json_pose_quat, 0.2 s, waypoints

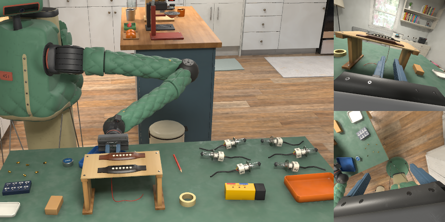R 539 70 384, 0 0 -100, 0 -100 0, 110. L 620 560 101, 98 20 -1, 20 -98 0, 23. Camera 1779 875 834, -90 -10 -43, -11 99 0
{"right": {"position": [0.539, 0.070, 0.384], "rotation": [0.001, 1.000, 0.000, -0.001], "gripper": 0.110}, "left": {"position": [0.620, 0.560, 0.101], "rotation": [0.071, -0.706, -0.072, -0.701], "gripper": 0.023}}

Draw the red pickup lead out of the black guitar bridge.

{"right": {"position": [0.538, 0.070, 0.384]}, "left": {"position": [0.643, 0.565, 0.093], "rotation": [0.071, -0.709, -0.072, -0.698]}}
